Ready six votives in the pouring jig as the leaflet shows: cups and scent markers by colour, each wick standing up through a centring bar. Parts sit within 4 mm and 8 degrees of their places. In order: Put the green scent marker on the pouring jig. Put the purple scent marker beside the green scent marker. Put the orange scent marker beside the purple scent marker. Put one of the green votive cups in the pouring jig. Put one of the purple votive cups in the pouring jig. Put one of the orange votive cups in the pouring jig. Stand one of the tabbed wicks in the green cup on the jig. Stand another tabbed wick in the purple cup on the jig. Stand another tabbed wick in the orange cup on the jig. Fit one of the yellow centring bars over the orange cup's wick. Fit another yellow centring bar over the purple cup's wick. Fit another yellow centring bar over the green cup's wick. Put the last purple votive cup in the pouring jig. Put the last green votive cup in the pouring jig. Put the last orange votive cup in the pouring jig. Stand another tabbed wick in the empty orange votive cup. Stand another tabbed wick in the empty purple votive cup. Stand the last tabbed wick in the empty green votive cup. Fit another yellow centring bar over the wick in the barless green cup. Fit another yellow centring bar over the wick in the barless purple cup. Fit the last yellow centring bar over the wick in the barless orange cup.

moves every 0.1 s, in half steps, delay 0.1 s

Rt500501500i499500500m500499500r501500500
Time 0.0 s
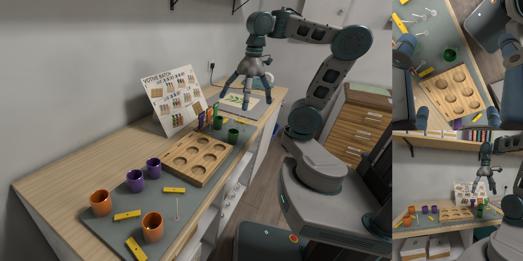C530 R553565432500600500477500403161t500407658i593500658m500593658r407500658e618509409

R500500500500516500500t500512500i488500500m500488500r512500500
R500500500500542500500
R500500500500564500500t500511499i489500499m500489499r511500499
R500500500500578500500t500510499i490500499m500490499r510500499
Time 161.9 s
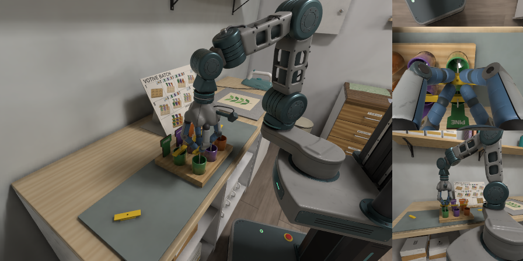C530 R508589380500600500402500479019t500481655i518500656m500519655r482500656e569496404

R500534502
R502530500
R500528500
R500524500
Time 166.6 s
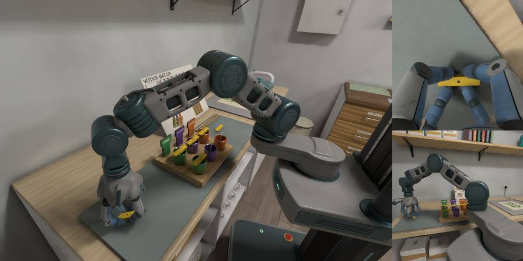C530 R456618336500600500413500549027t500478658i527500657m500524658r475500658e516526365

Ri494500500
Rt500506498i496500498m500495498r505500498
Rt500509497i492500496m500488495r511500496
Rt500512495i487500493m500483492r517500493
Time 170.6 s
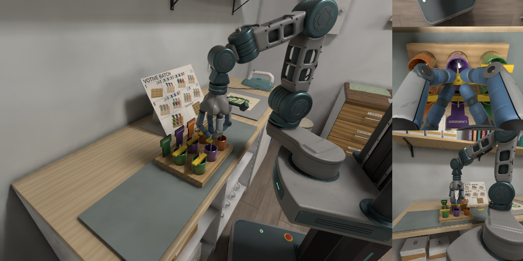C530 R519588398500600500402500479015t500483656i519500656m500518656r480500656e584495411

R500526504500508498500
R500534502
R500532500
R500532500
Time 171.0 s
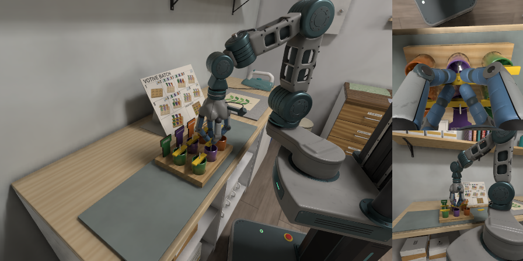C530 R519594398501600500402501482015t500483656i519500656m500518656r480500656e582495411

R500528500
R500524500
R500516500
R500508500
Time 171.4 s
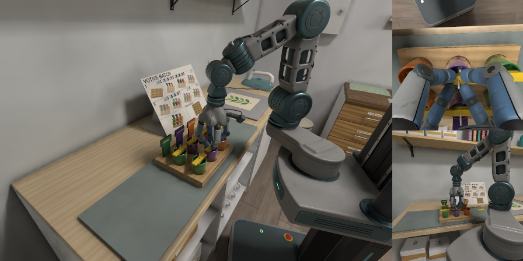C530 R519599398501600500402501482015t500483656i519500656m500518656r480500656e579495410

hold
hold
R500502500
Rt500501498i496500497m500495497r505500497
Rt500489500i508500500m500509500r493500500
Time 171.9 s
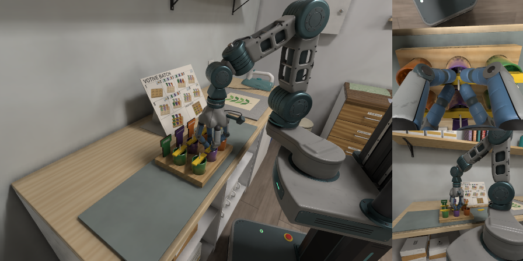C530 R519600398500600500402500482015t500483656i519500656m500518656r480500656e578495410

R500498500t500481501i516500502m500518501r484500501
R500482500t500481502i518500503m500520502r483500502
R502462504i512500502m500513502
R505446524
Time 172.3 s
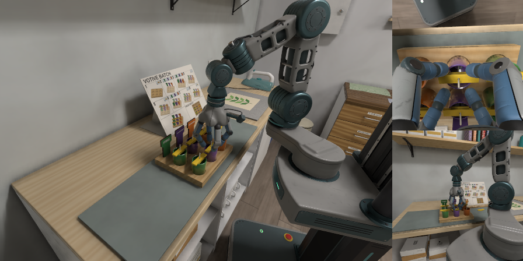C530 R519598398501600500402501482049t500465657i533500657m500534657r466500657e579495410

R512442549t500499500
R519462575498498500500
R524488595500496500500
R525502605500496500500
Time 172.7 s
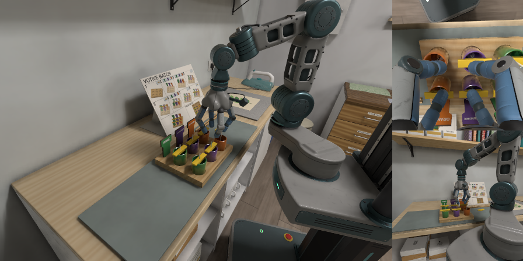C530 R522588410500600499402500481054t500463657i536500658m500536658r463500657e587495413

R525504605500496500500e519502521
R527508605502494500500e513504523
R527516603502494500500
R524530599502496500500
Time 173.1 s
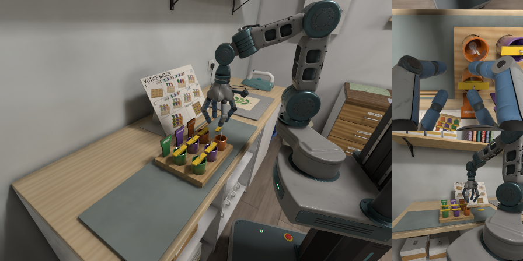C530 R528590432500600499403500478054t500463657i536500658m500536658r463500657e592495417

R522542595502496500500
R524552591502496500500
R522558587502496500500
R518560581
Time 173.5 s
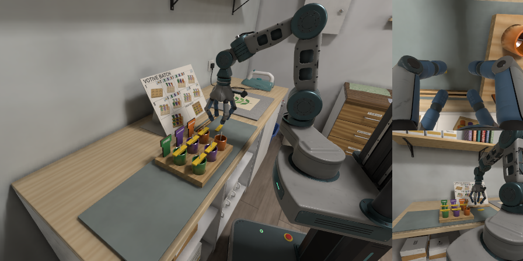C530 R533599452500600499403500474054t500463657i536500658m500536658r463500657e588497423

R517560573502498500500
R512552551
R507540528502498502500
R502522510
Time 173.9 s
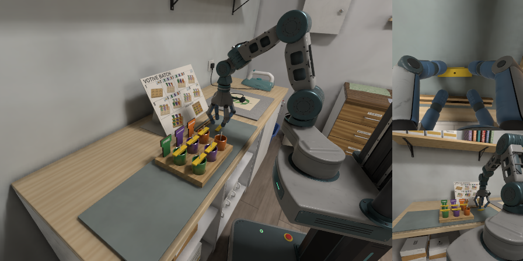C530 R536610465501600499404501473054t500463657i536500658m500536658r463500657e582501432

hold
hold
hold
hold
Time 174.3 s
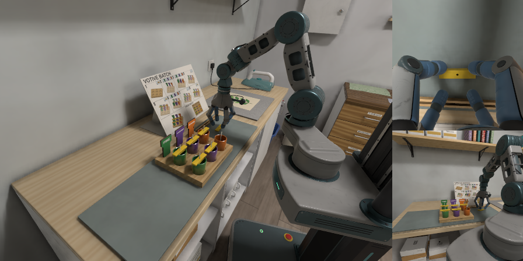C530 R536612466500600500404500472054t500463657i536500658m500536658r463500657e582502433

R500512500t500505500i495500500m500494500r505500500
R500522500
R500526500t500505500i495500500m500494500
R500524500t500505500i495500500m500494500r505500500
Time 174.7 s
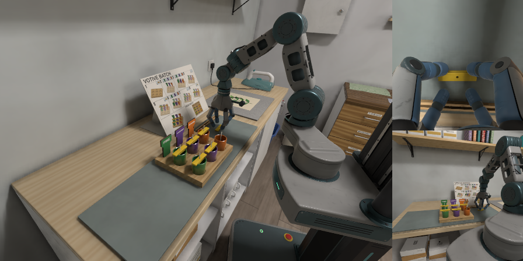C530 R536615466500600500404500472046t500467657i533500658m500532658r467500657e580502434

R500518498t500505500i495500500m500494500r505500500
R500512500t500505500i495500500m500494500
Rt500505500i495500500m500494500r505500500
Rt500505500i495500500m500494500r505500500
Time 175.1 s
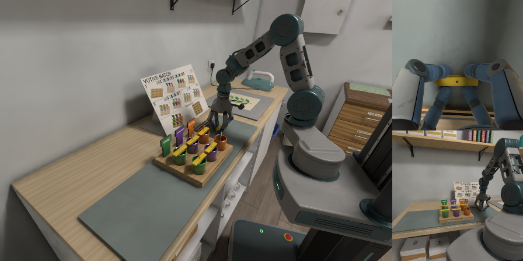C530 R536619466500600500404500472033t500473657i527500658m500525658r472500657e578504435

Rt500505500i495500500m500494500
Rt500505500i500500499m500499499r505500500
Rt500502499i495500498m500495498r503500499
Rt500505497i489500495m500489494r509500496
Rt500509495i484500493m500483492r514500493
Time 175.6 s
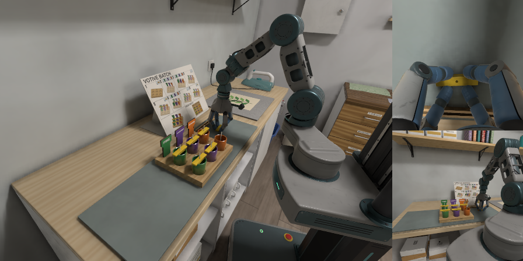C530 R536619466500600500404500472027t500477658i526500658m500523659r475500658e578504435

Rt500510495i484500493m500483492r515500493
Rr513500494
hold
Rt500506498i488500495m500487494r509500496
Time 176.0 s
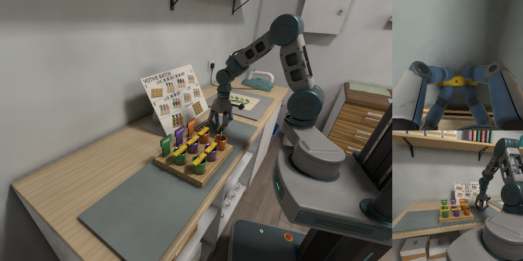C530 R536619466500600500404500472023t500479656i523500657m500521657r478500656e578504435

Rt500502500i493500498m500492497r503500499
hold
hold
hold
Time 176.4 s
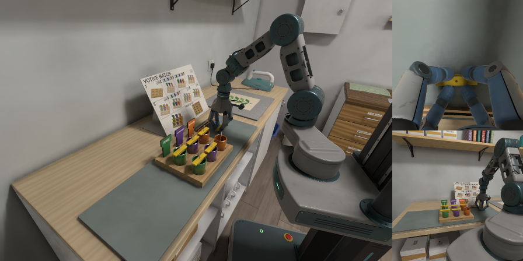C530 R536619466500600500404500472025t500478657i524500658m500522658r478500657e579504435

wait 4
Rt500501499i496500498m500496498r502500499
Rt500499500i501500500m500499500r501500500
Rt500498500i502500500m500502500r498500500
Rt500496500i504500500m500504500r496500500
Rt500495500i504500500m500505500r495500500
Ri504500500
Rr497500500
Rm500503500
Rt500499501r499500501
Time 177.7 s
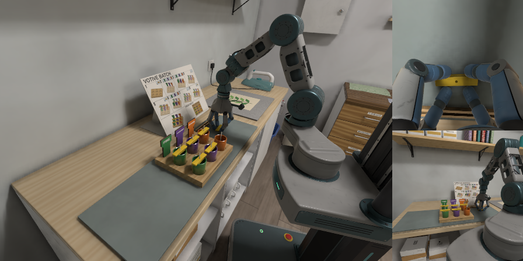C530 R536619466500600500404500472035t500473657i528500658m500526658r473500657e578504435

hold
hold
R500498500
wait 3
Rt500506500i494500500m500494500r505500500
hold
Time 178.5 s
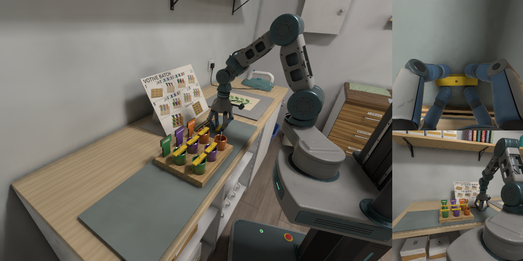C530 R536619466500600500404500472038t500472658i529500658m500529658r472500657e579504435

Rt500506500i494500500m500494500r505500500
Rt500506500i494500500m500494500r505500500
Rt500503498i496500498m500496498r503500498
Rt500506497i491500496m500490496r509500496
Rt500509495i486500493m500485492r515500493
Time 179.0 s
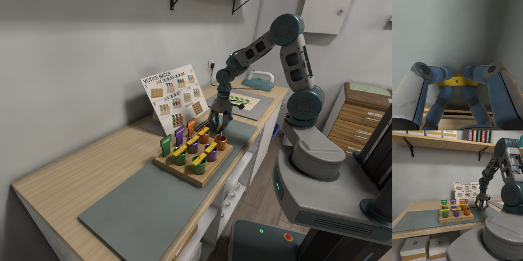C530 R536618466500600500404500472027t500478659i523500658m500524659r476500658e579504435

Rt500510496i485500493m500484492r516500493
Rt500508497i489500495m500487494r512500495
Rt500503499i495500498m500495498r505500498
Rt500504498i494500497m500494497r506500497
Ri492500497m500492497r507500497
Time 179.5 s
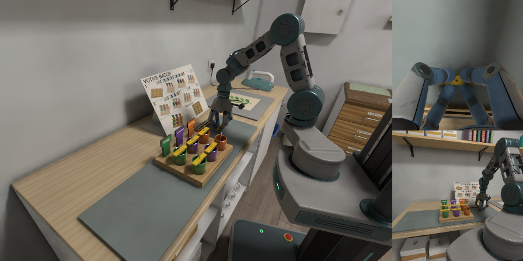C530 R536618466500600500404500472017t500482656i519500656m500518656r481500656e579503435

Rt500505498i491500496m500491496r508500496
Rt500506497i490500495m500490495r509500495
Rt500507497i489500495m500489495r511500495
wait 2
R500486494
R499466486
R496444466500502500500
R495434442
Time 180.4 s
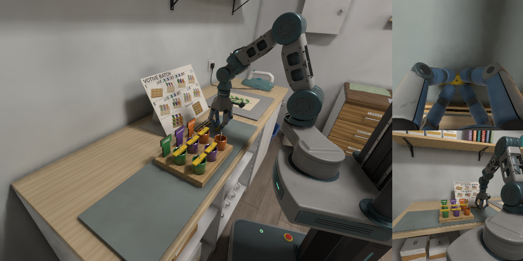C530 R536615465500600500404500472017t500482656i518500656m500518656r482500656e581502433

R491432424500502498500
R492434416500504498500
R490434413
R490436411498504500500
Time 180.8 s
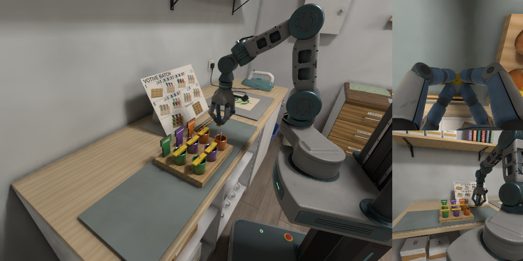C530 R535601451500600501403500474017t500482656i518500656m500518656r482500656e589496423

R490442407498504500500
R490450405498504498500e533496483
R490464403498504498500
R492480408
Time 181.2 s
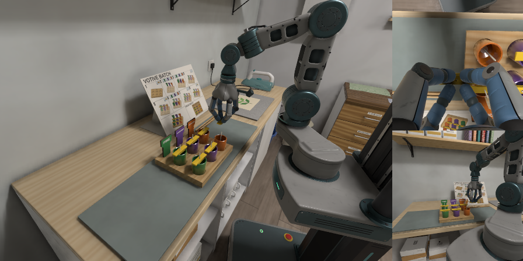C530 R532589432500600501403500477017t500482656i518500656m500518656r482500656e597495416

R491500428
R494514454
R497514480498502500500
hold
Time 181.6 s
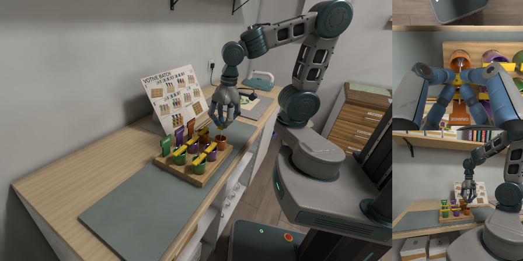C530 R531587418500600501402500478017t500482656i518500656m500518656r482500656e597495415

hold
hold
R498512500
R496526500
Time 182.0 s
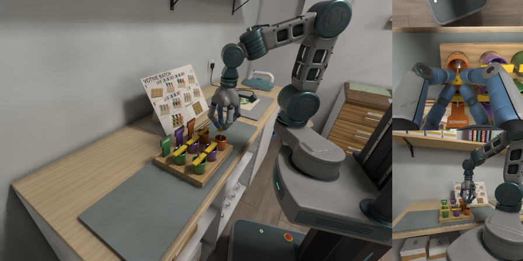C530 R531588416500600500402500479017t500482656i518500656m500518656r482500656e597494415

R496534500
R498534500
R500532500
R500528500
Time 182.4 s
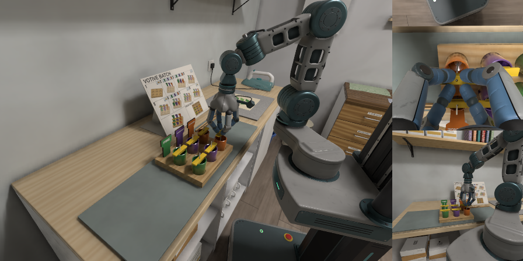C530 R530595416500600500402500479017t500482656i518500656m500518656r482500656e593495415

R500522500
R502516500
R500510500
hold
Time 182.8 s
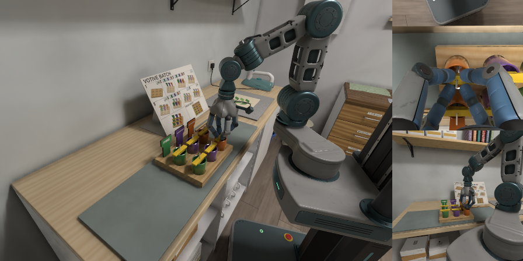C530 R530599416500600500402500479017t500482656i518500656m500518656r482500656e590495415

R500500500
hold
hold
Rt500504497i492500495m500492495r508500495
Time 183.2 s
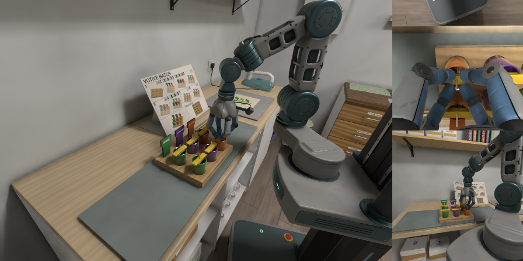C530 R530600416500600500402500479017t500482656i518500656m500518656r482500656e590495415

R500502500t500494500i504500499m500504499r496500499
Rt500483501i517500501m500518501r483500501
R500498500t500482502i522500502m500522502r478500502
R500482500t500483501m500519502
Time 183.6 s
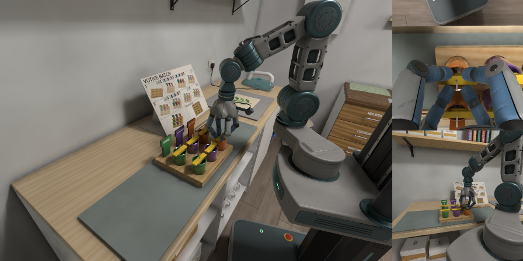C530 R530600416500600500402500479026t500476656i522500655m500522655r478500655e590495415

R500464500t500491501r490500501
R500440500
R504422506
R517420525
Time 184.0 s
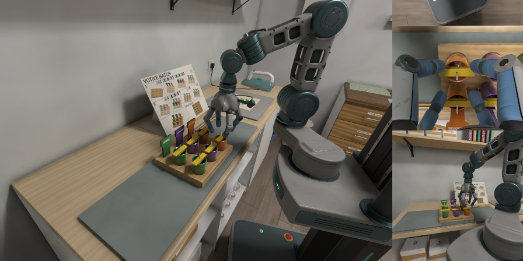C530 R530591416500600500402500479062t500460658i540500657m500540657r460500657e594495415

R532430545
R545452564
R555474577
R558484583
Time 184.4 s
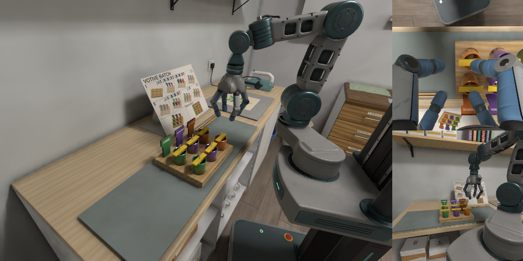C530 R538578426500600500402500479062t500460658i540500657m500541657r460500657e605495415

R558486583
R555488577
R551490568
R540492554
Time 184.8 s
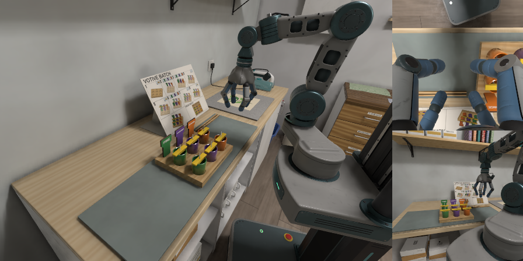C530 R550575443500600500402500479062t500460658i540500657m500541657r460500657e613495413

R526494537
R511498519
hold
R500500500
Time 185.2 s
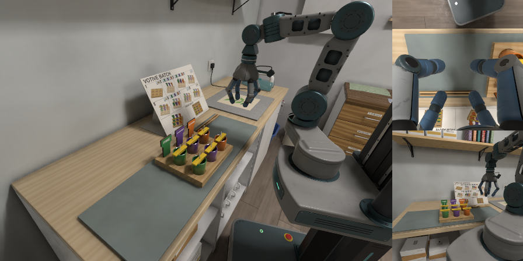C530 R554574450500600500402500479062t500460658i540500657m500541657r460500657e614495412

hold
hold
hold
hold
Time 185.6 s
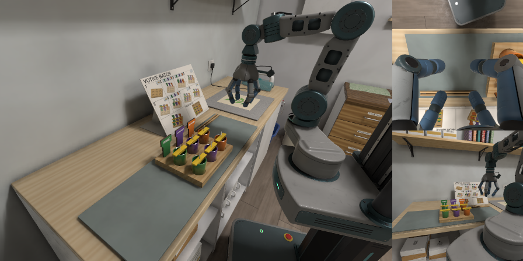C530 R554574450500600500402500479062t500460658i540500657m500541657r460500657e614495412

hold
hold
hold
hold
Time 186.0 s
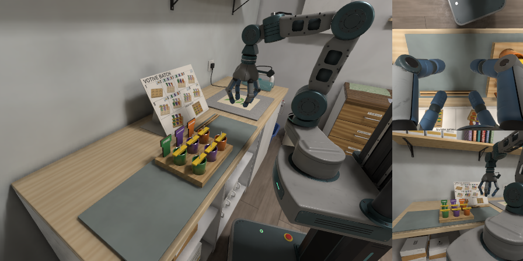C530 R554574450500600500402500479062t500460658i540500657m500541657r460500657e614495412

done
